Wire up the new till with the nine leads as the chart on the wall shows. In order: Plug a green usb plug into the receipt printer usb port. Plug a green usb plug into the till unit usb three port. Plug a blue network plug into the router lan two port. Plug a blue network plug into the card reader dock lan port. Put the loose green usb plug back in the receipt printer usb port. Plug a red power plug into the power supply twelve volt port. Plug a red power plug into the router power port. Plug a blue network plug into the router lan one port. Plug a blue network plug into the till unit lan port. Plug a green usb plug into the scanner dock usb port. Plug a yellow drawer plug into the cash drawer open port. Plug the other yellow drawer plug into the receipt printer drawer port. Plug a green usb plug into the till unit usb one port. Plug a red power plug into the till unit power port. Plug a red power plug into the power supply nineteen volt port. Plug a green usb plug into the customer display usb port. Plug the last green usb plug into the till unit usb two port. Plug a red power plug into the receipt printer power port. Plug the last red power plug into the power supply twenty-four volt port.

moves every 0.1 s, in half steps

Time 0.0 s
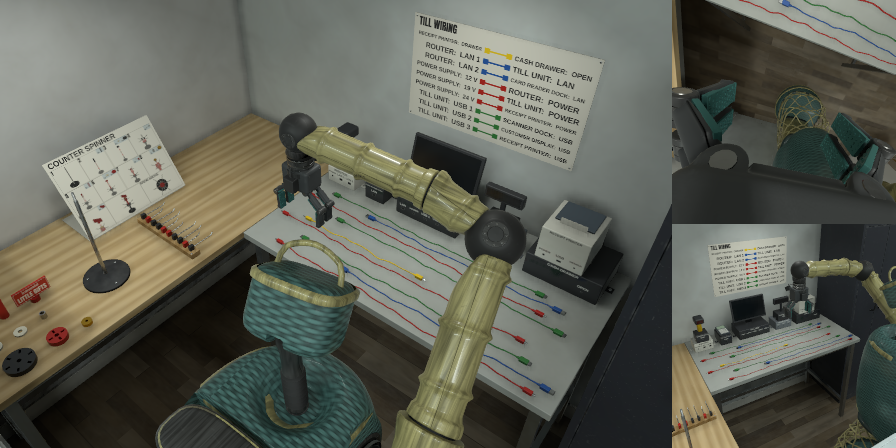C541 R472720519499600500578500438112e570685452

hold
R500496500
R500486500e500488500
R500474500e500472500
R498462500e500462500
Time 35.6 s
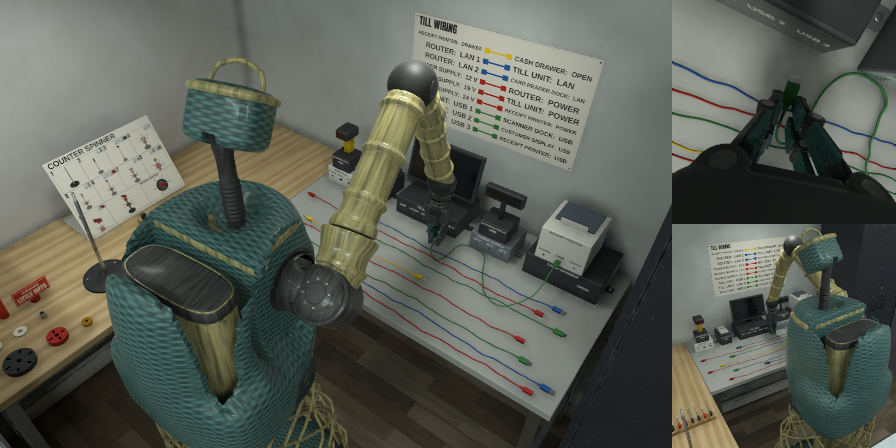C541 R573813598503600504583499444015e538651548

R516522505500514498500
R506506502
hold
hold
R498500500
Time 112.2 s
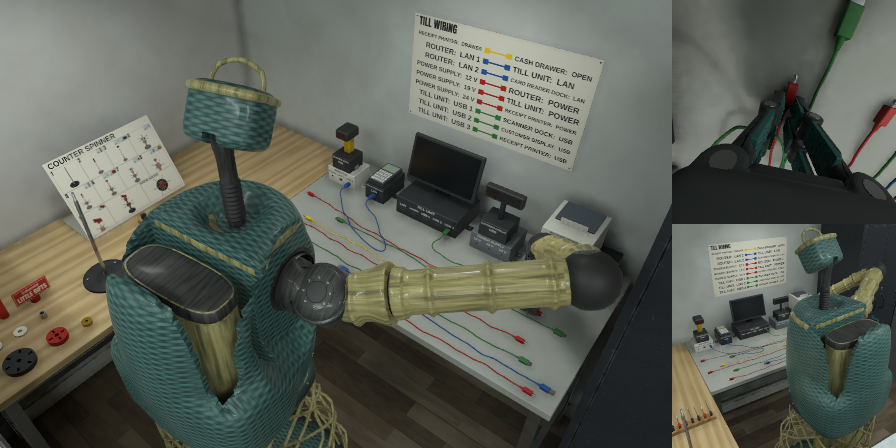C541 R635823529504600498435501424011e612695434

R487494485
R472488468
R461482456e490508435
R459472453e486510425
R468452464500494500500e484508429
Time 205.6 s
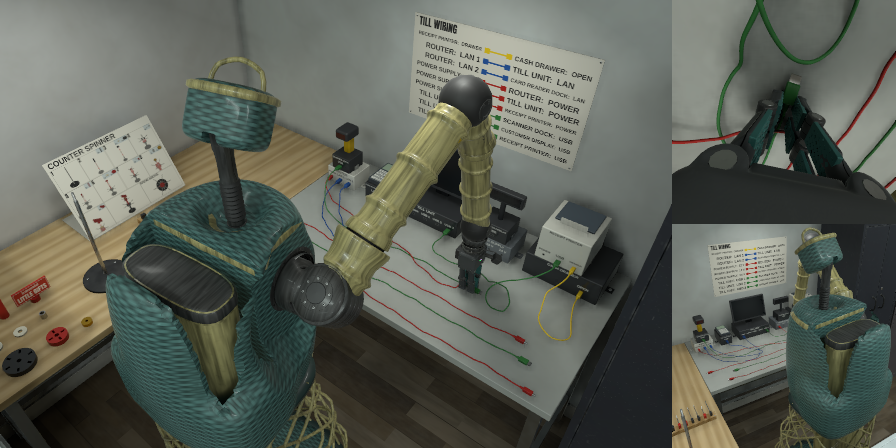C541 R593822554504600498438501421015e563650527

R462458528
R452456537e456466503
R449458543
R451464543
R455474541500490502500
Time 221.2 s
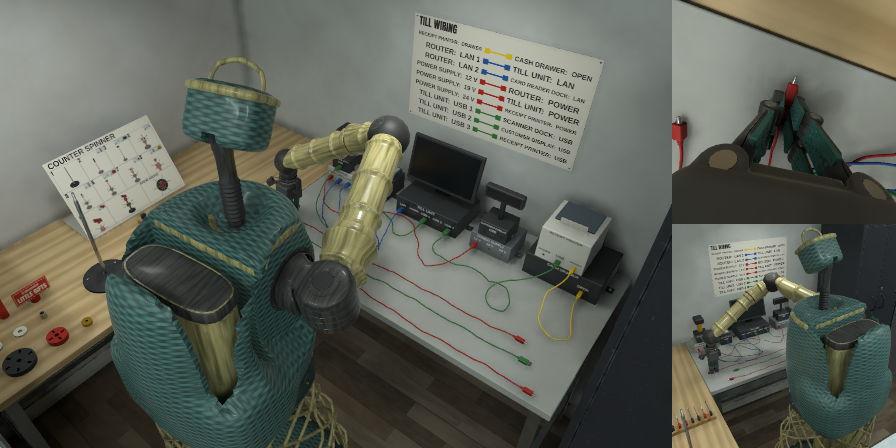C541 R447823644497600503563500577011e528702576

hold
hold
hold
R500482500502502500500
R500458500502506500500
R500430500500516500500e505454488
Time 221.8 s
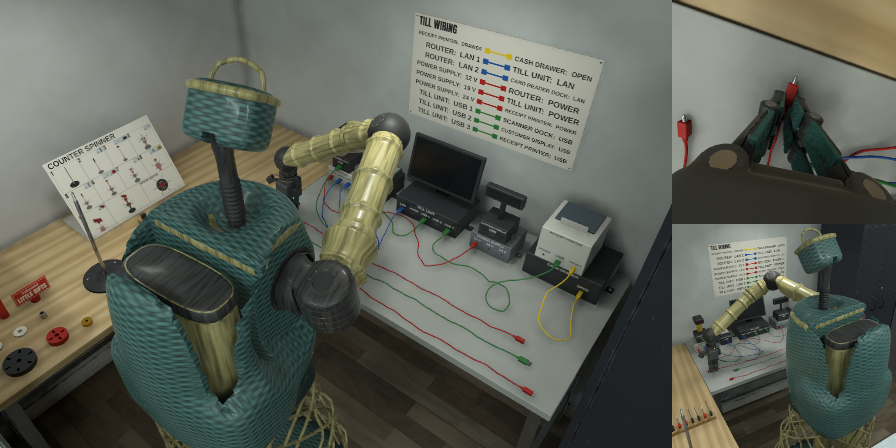C541 R447819644497600504565499576011e528699575

R502414498498526500500e509444483
R516412497500534500500e513434477
R533426492500536500500e522438473
R557452485498536500500e538450468
R579476479498538500500e552462465
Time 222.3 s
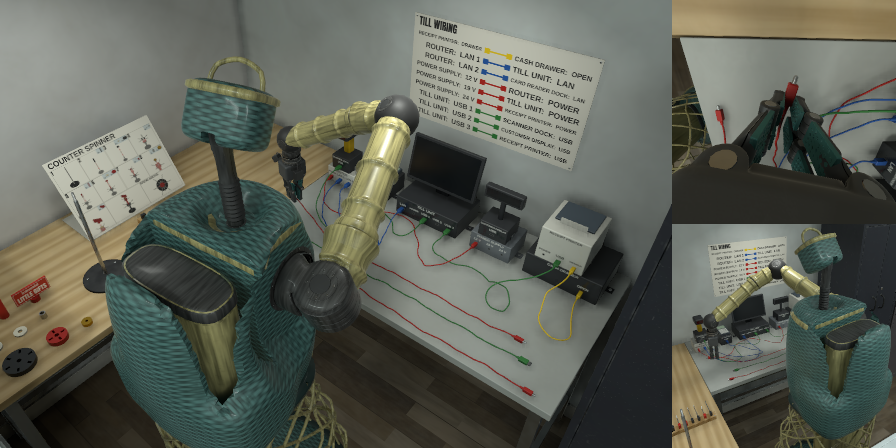C541 R454799642498600505585499553011e533683568

R596496476500538500500e562472462
R604504474500536500500e563474460
R606508472498534500500e561478460
R604508472498536500500e559480459
R606508472500536498500e557480457
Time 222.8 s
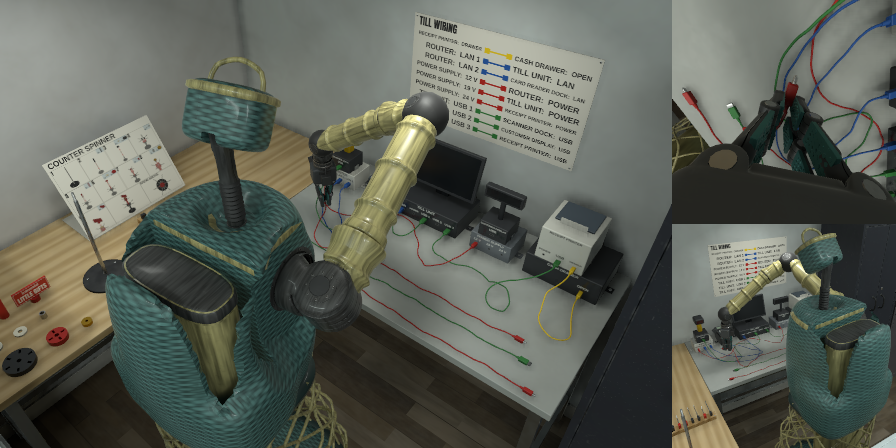C541 R479800636499600505597500524011e550676556

R606508472500536498500e553482457
R606510472500536500500e553484455
R606508472500536500500e551486455
R604508472500536500500e549488455
R604508474500536500500e545490457
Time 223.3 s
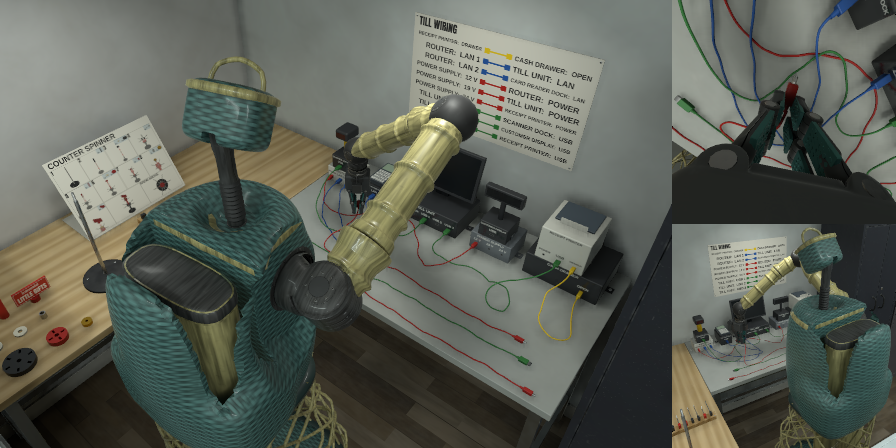C541 R511802627501600505599500486011e564672544

R604508474500536498500e543492456
R604508474498536498500e541492456
R598516478498536500500e536500464
R589524487500536500500e530508476
R574538498500534498500e518520493
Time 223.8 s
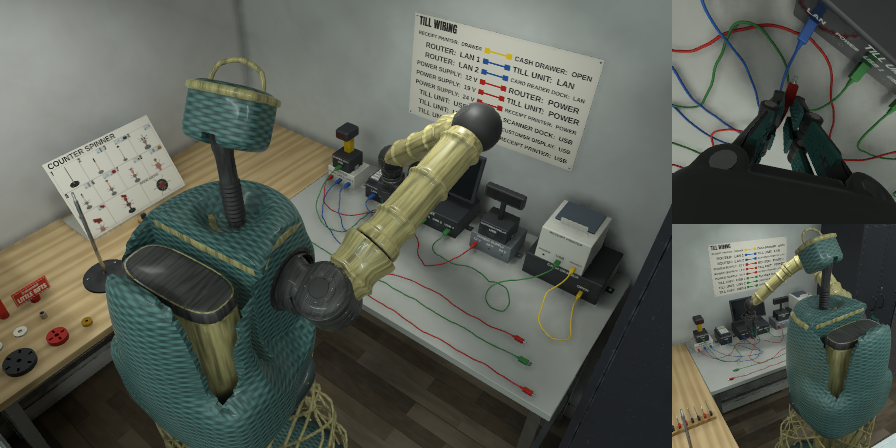C541 R538806620502600505589500454011e575671533

R558546507500530498500
R539548510500526498500
R525540514500520500500
R511522509
hold
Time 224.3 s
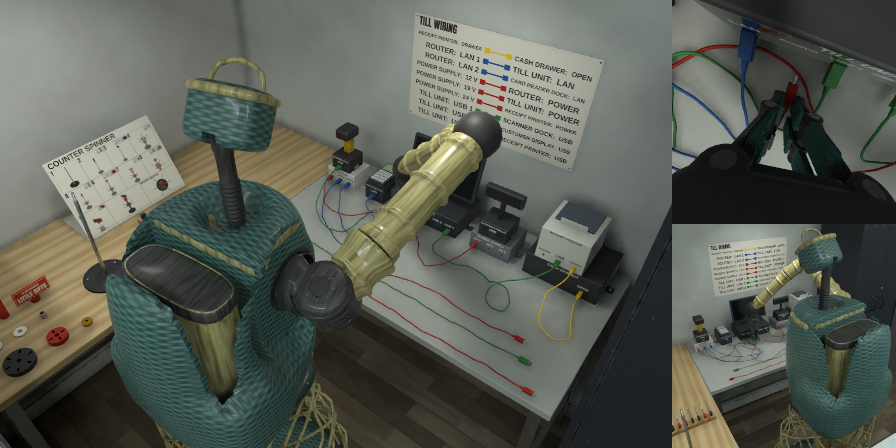C541 R549817623503600503577500436011e576678536

R496500500
hold
R498500500
hold
R502498506
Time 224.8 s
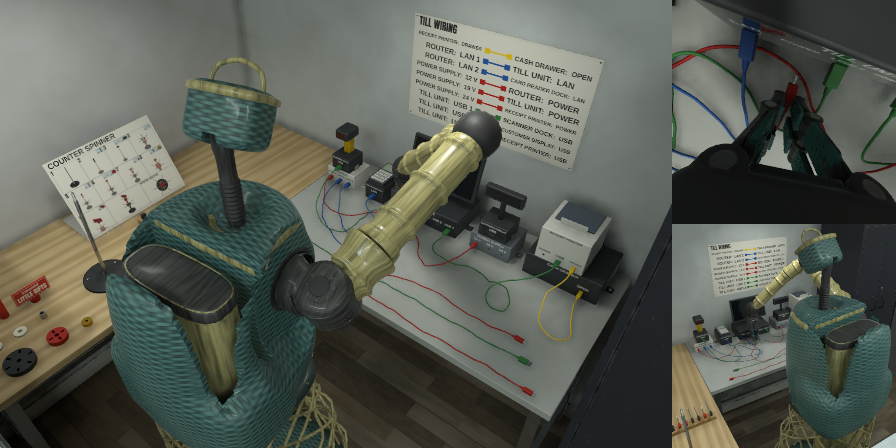C541 R549817623503600504577500437011e576678536

R503500520500502500500
R506502526500504500500e499518512
R509502525e504516506
R511500519
R511498515
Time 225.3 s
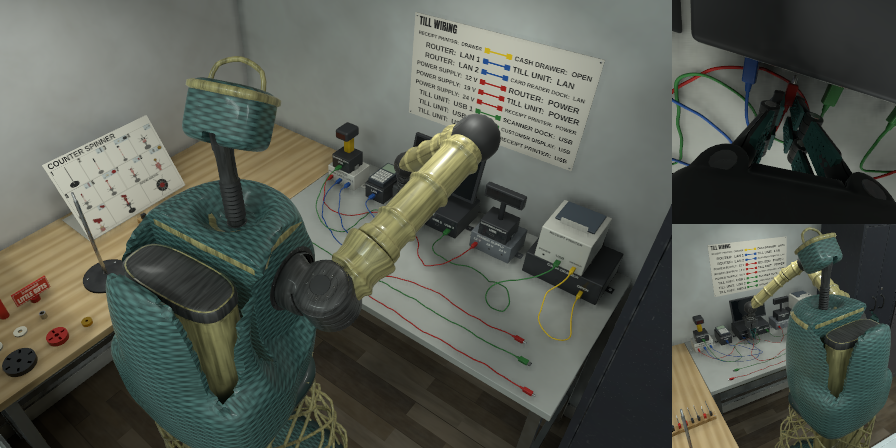C541 R551817628503600503576500435011e576681538

R513500517
R517498521
R513498517
R508500508
R500498500
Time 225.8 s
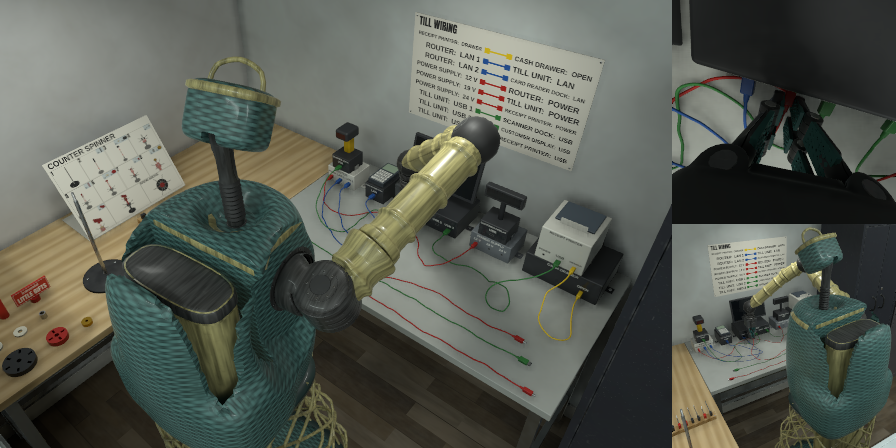C541 R553818630503600503576500435011e576683539

hold
hold
R500498502500500500516
hold
hold
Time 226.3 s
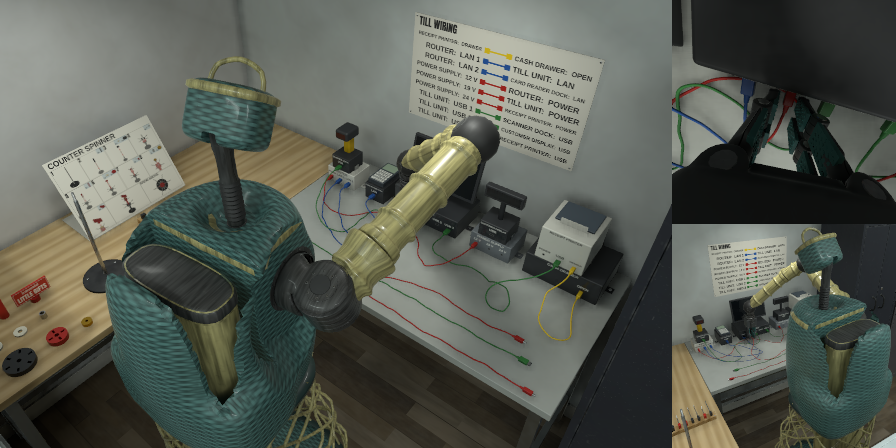C541 R553817631503600503576500435028e576683539

hold
R498490496
R496472494e501480488
R497452482502508498500e503462476
R500438462500522498500e504444462
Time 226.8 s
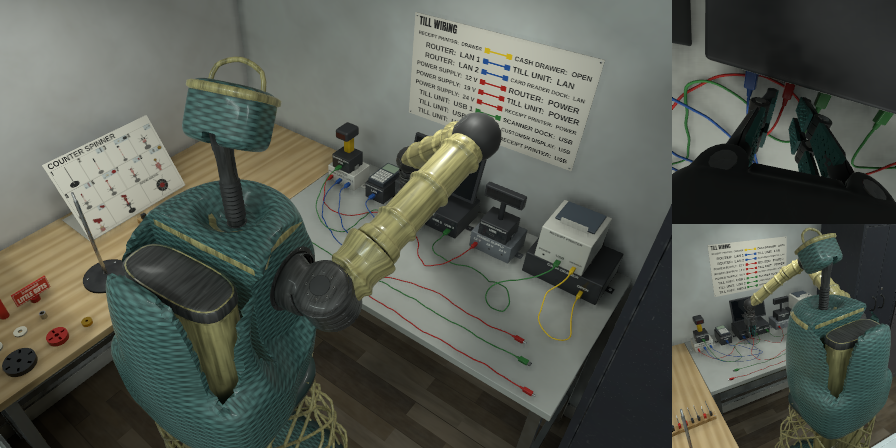C541 R552812629504600504575500434027e576678536

R515440443500530500500
R533462422500532502500
R546482409500532502503e524454433
R552492405498532500500e528462432
R552494405498530500500e526466431
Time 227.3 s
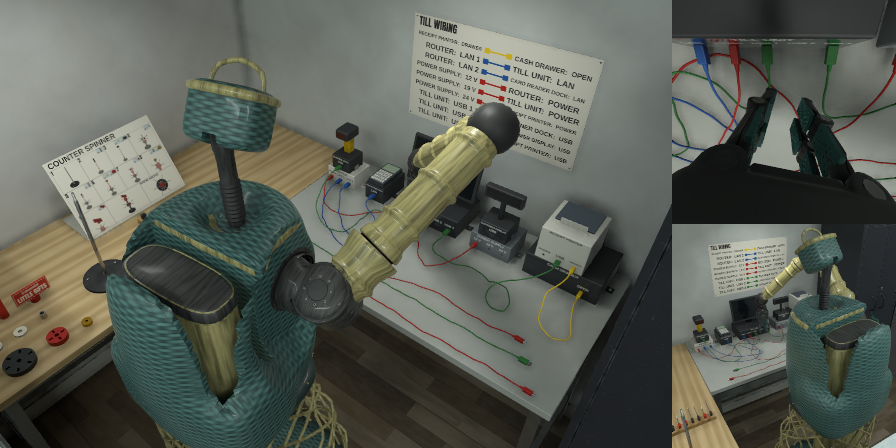C541 R561803608504600503552501415030e581664519

R552496405498530500500e524468431
R552498405498530500500e522470431
R552496405498530500500e520472429
R552496405498530500500e518474429
R552496405500530500503e516476427
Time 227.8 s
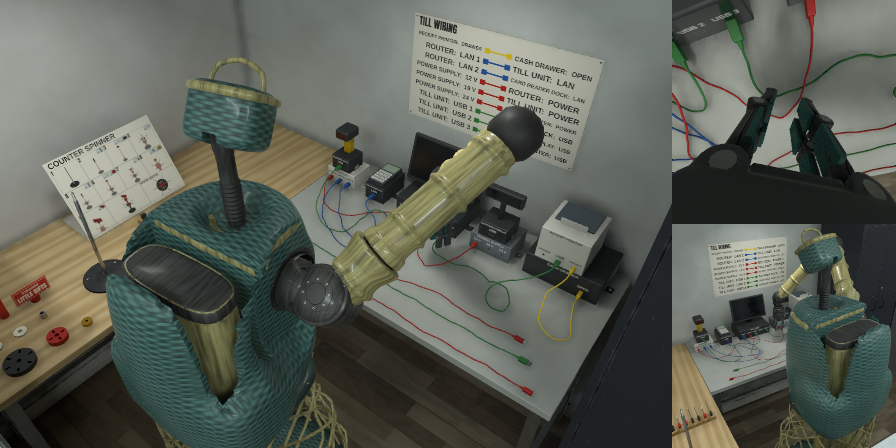C541 R575802581505600502526500404030e586655499

R552496407500530500500e514476427
R552496407498530500500e514480427
R552496407498530500500e512482427
R552496407498530500500e511484424
R552496407498530500500e509486424
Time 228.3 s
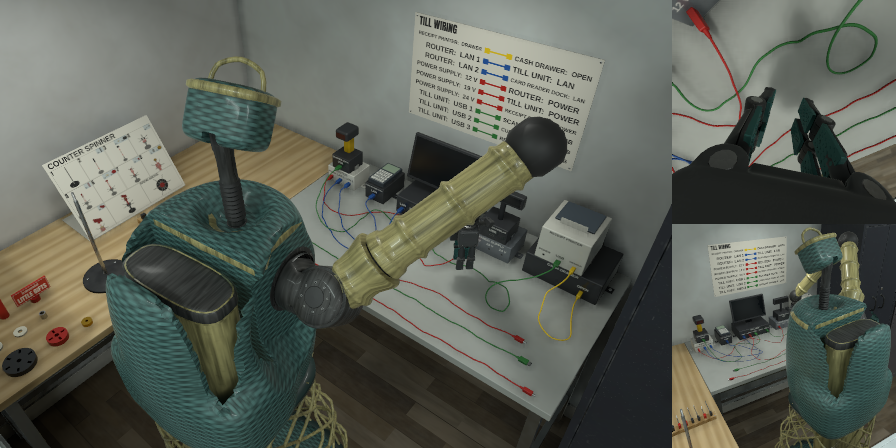C541 R589801555505600501498501400033e590650478

R550496407498530498500e505486424
R552496407498530498503e503488424
R552496407498530500500e501490424
R552496409498530500500e501492422
R552496409498530498500e497492424
